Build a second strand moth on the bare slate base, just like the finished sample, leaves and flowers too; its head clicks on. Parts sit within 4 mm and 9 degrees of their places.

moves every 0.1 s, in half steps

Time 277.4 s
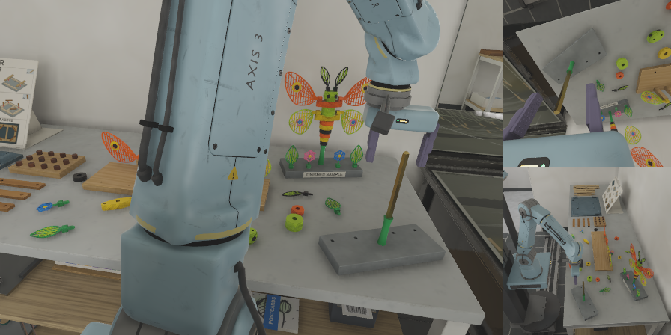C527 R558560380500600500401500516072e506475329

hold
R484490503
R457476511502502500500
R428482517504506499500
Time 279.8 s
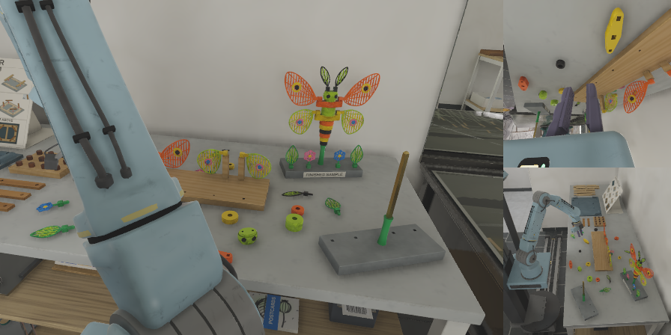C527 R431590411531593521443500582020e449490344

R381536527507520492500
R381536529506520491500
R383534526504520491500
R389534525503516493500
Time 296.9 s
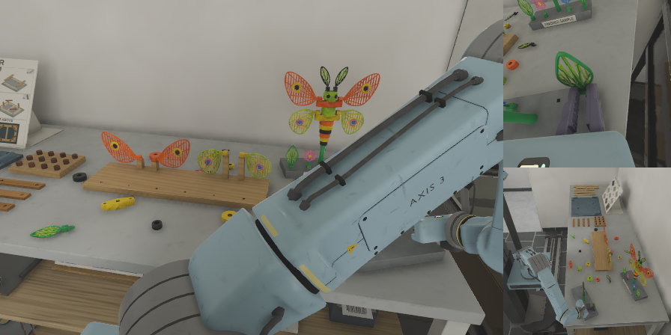C527 R601603400480541589598500522011e571515333

R500508500
R500510500498498500500
R500510500
R500512500500500500500
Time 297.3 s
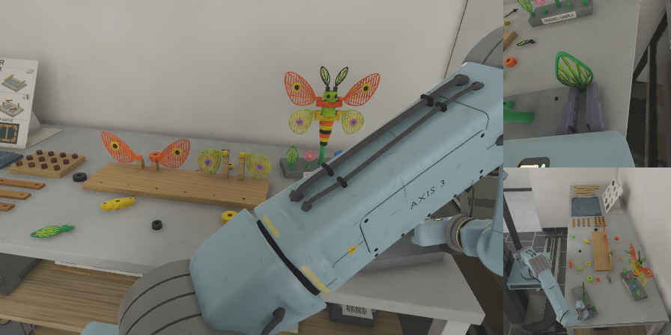C527 R601606400479541589597500523011e572517333

R500514500
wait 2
R500500500
hold
R500502500
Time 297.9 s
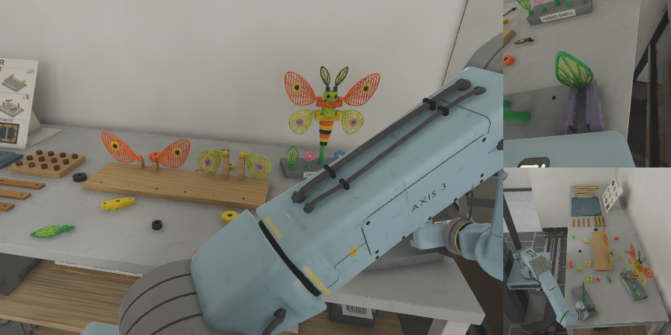C527 R601607401479541589597500523011e573518333

R500508500
R500512500500500500505
R500508500
hold
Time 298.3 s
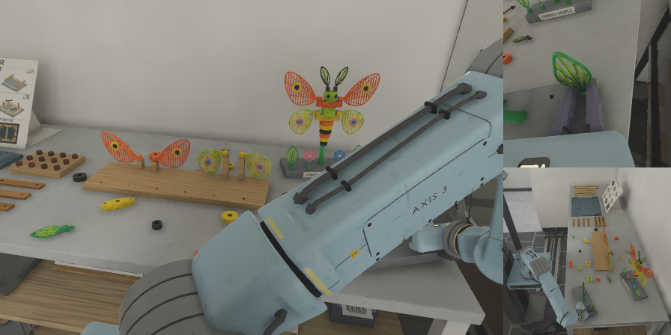C527 R601609401479541589597500523016e574520333

R500500500
hold
R504500497
R505496495
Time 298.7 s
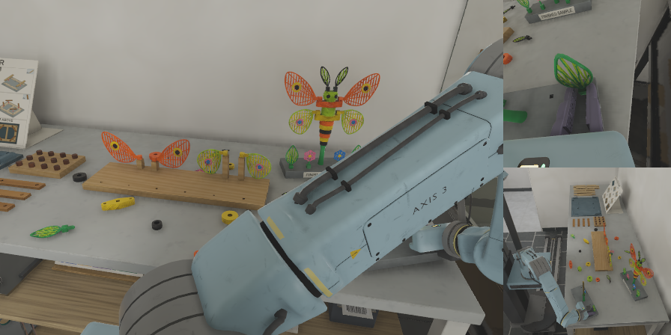C527 R601609400479541589597500523016e574520333

R507490486
R506482480
R506472480
R505466485
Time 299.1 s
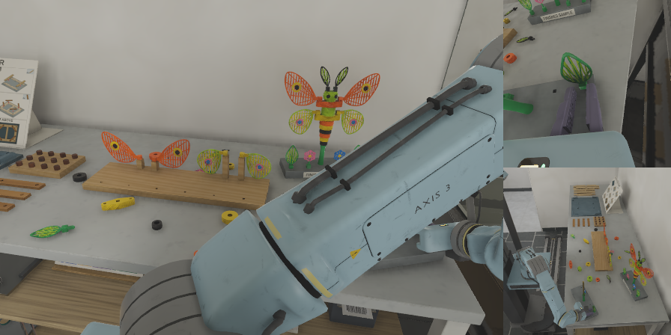C527 R602605397479541589597500523016e573517331

R503476493
R500492498
hold
hold
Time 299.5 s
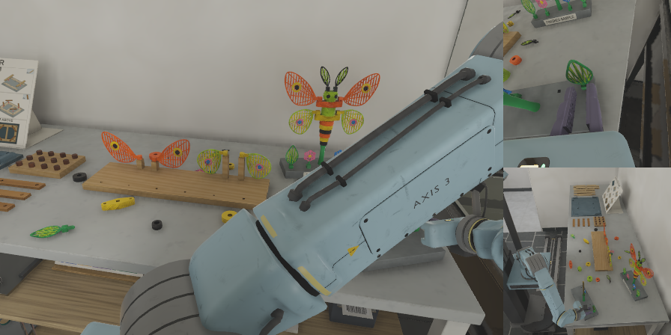C527 R602602396479541589597500523016e572515330

hold
R502458502
R502414500
R500386500
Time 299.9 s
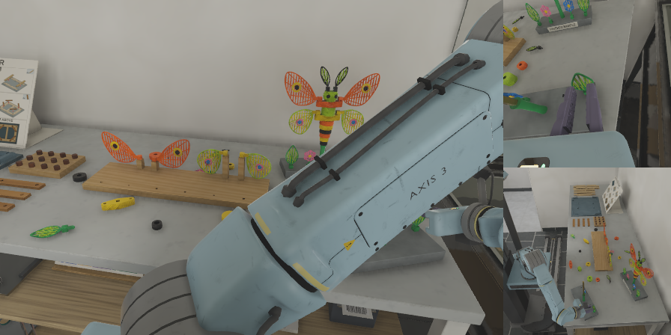C527 R603592396479541589597500523016e568509329

R500384500500500500503
R500376502
R500372500
R500372502
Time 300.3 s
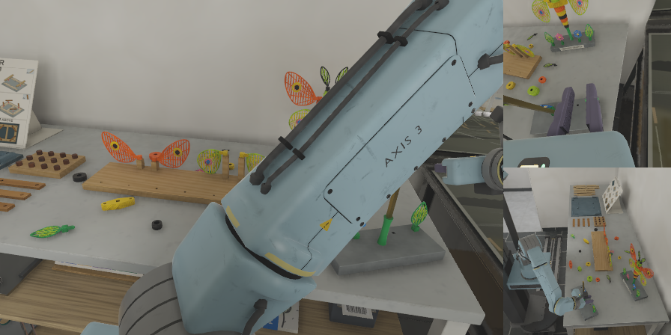C527 R603566396479541589597500523019e555495326

R492376502498498500500
R462396502491492498500
R431428500487486497500
R404470501485482495500
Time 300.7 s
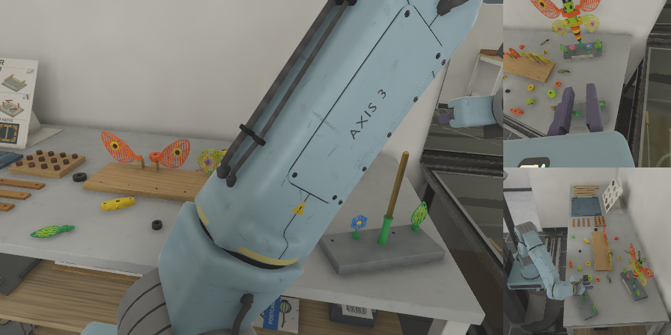C527 R597545396476545586596500527019e541485323

R390506500480480494500
R380530500478476490500
R377540499477474488500
R377542497477474488500
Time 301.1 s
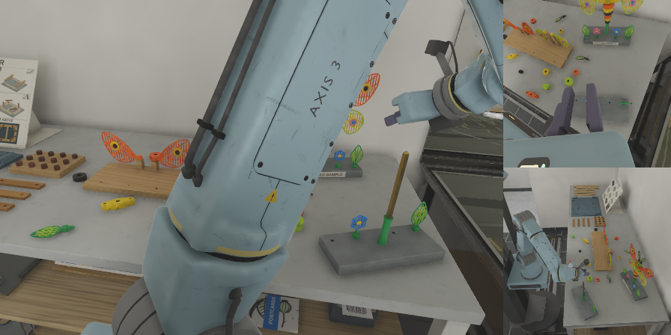C527 R572547396466559573591500542019e526478322

R375542497475472487500
R375540497474470485500
R375540497474470483500
R379540497476470481500
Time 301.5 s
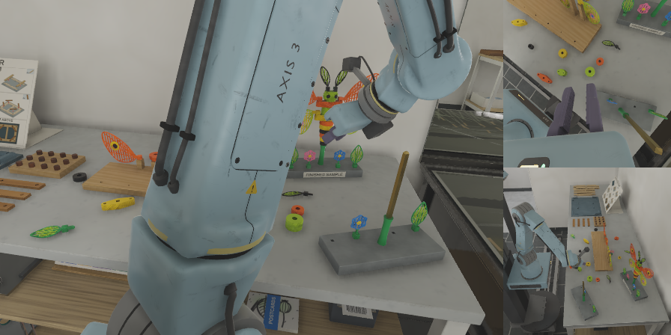C527 R541557395460577550578500563019e514474321

R379540497477468478500
R379540497477468476500
R381540498479468476500
R381540498480468473500
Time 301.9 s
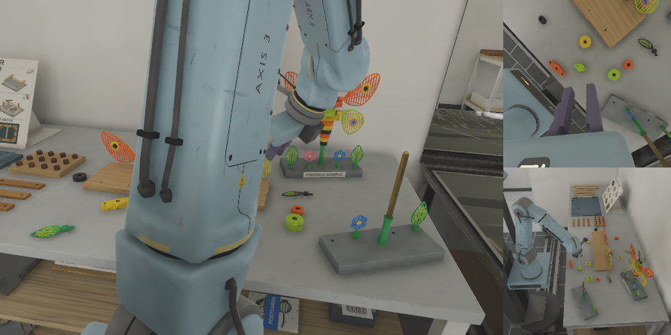C527 R515566394466590526561500580019e504473322

R379540499480466472500
R379538499482466471500e477504527
R382540500486468470500e477508537
R382538500488468470500
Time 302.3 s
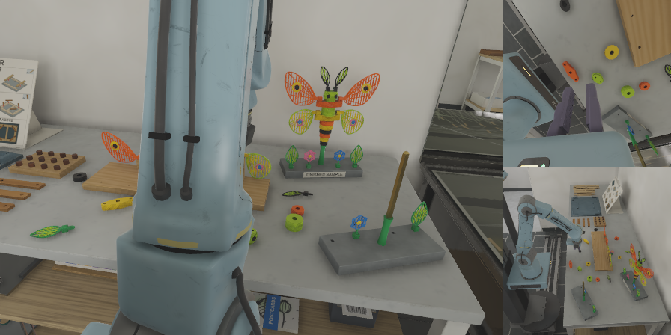C527 R488575394483598507538500592019e498474328

R382538500490470469500
R382538500492470469500
R382538500493470469500
R382538502496470470500
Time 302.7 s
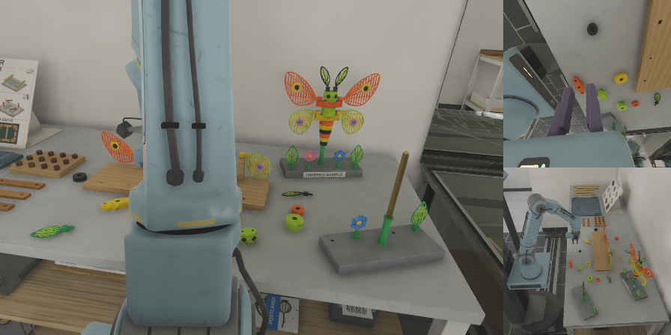C527 R466583394503600499518500598019e487478341

R382538504498470472500
R382536504500472471500
R384536504501474473500e404552549
R380538502501474473500e399560543
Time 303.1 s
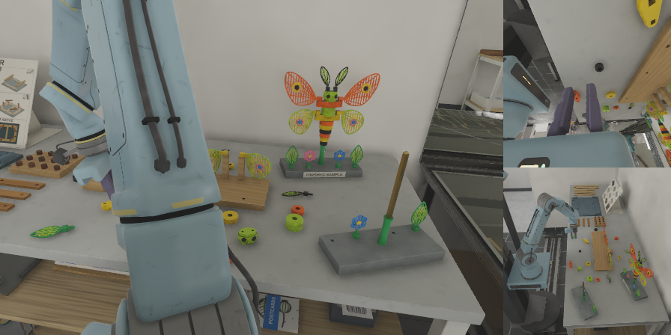C527 R437592395528596502494500600019e466488353

R380538504503476475500
R382538504506478478500
R388542503504480481500
R407550503503486485500
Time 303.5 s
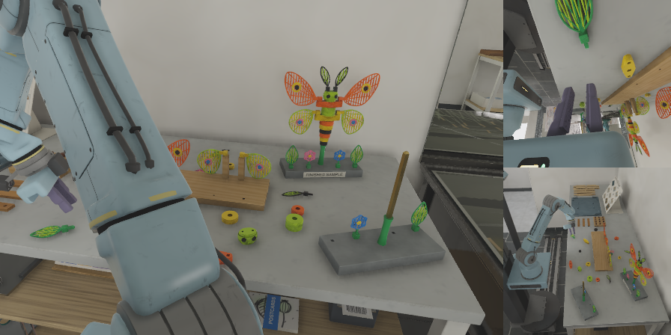C527 R411600396543590510477500597019e443504358

R433552504502490491500
R468532503
R490510500
hold
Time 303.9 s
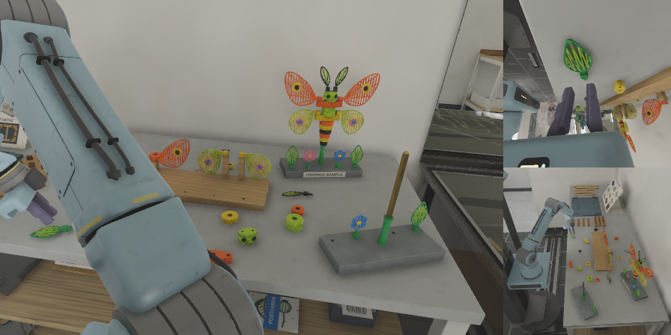C527 R402607396547588513473500596019e434512359

R500500500
hold
R503508504502500500500
R504516507
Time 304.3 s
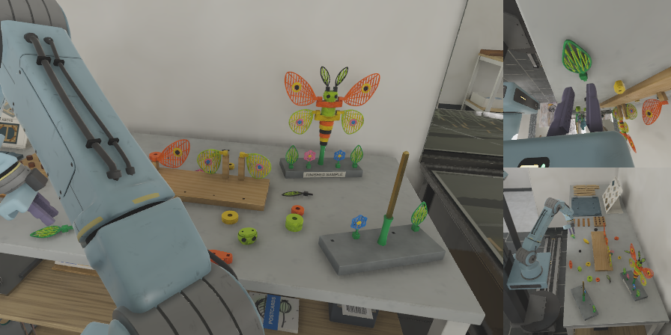C527 R402608397546587513473499596019e433513359

R508522507
R513526505500498500500
R515528505
R515526505500500500495e505510515
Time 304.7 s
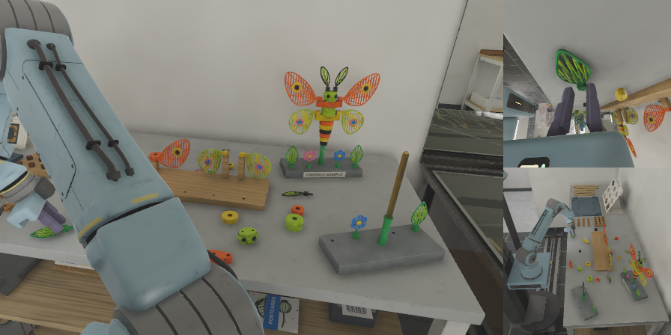C527 R405614398547587514472499596019e433515361

R510516500
hold
R499500496
R500500498500500500497
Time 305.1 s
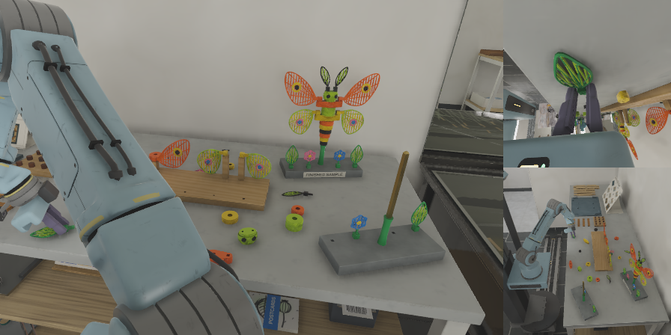C527 R406615398547587514473499596013e434516363

hold
R500498498
R500494500
R500486500
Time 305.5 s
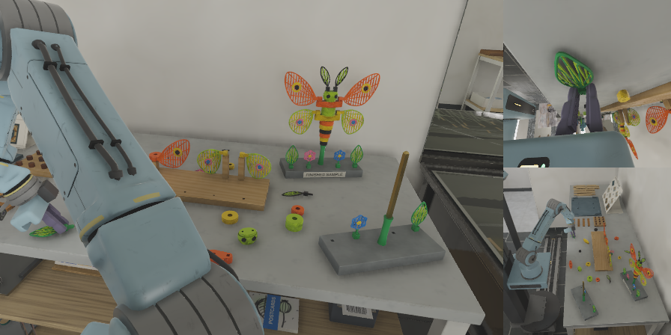C527 R405615398547587514473499596012e434515362

R500476500
R500470500
R500480500
hold
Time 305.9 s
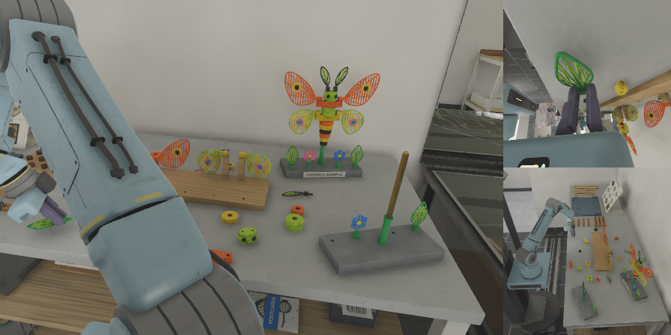C527 R406610398546587514473499596012e435512361

hold
R502468500499496504500
R506436501498492509500
R529418500495486515500
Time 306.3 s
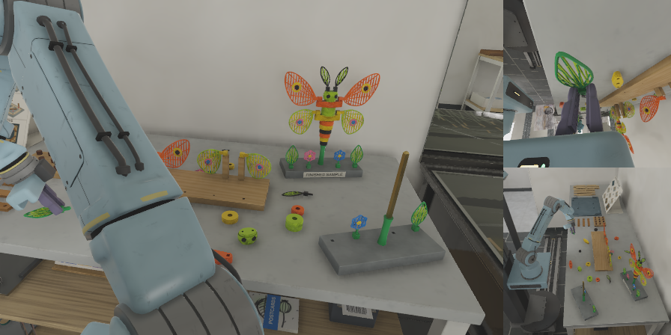C527 R407601397542590515468499595012e439507359

R553424499492480520500
R581446497489474527500
R599478496486470530500
R609498496482468530500e609448482
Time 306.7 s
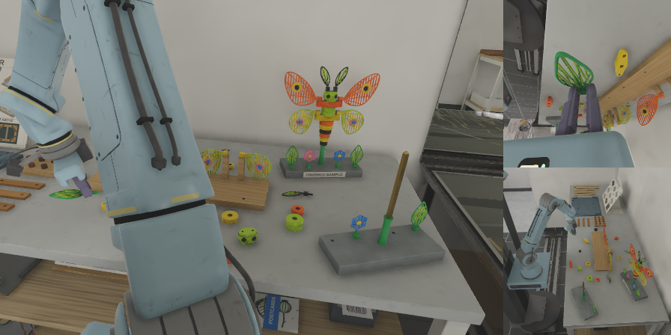C527 R426592397520597512450499586012e462490354

R607506494481468528500e587460478
R599508494481470526500e572472483
R589508496480472523500e562484493
R581508495480472521500e560494504
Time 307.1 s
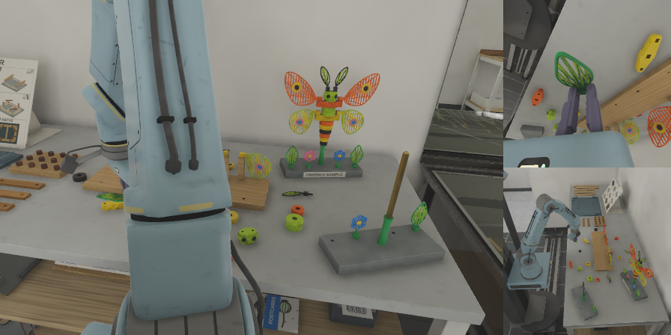C527 R446594395499600500432500573012e479484351

R578506494480472521500e570500512
R582506493477472519500
R584508493475470519500
R588506492472468520500
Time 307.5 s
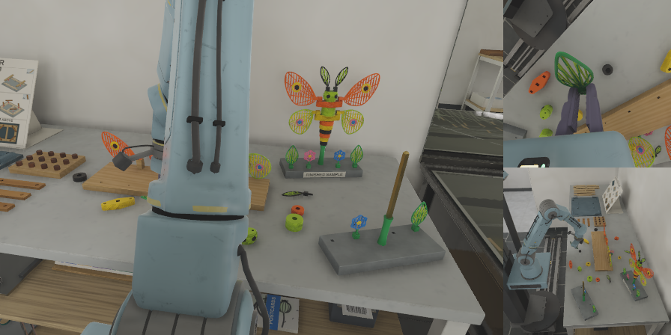C527 R462595394488598484419499559012e495485354

R594506491469468519500
R602508489467466517500
R606508490466462515500
R614506491464462512500
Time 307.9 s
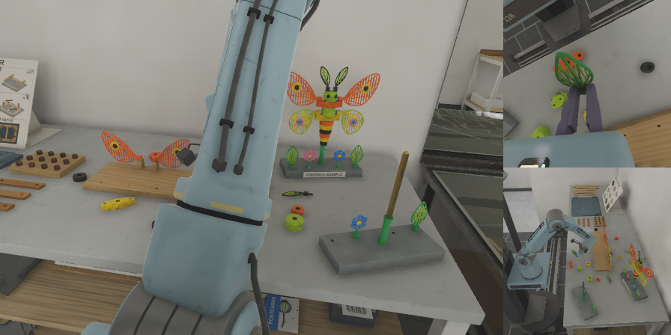C527 R487596392483587453406499533012e512492362

R618506490461462510500
R620508489461462508500
R624508489460462504500
R625506490462464502500
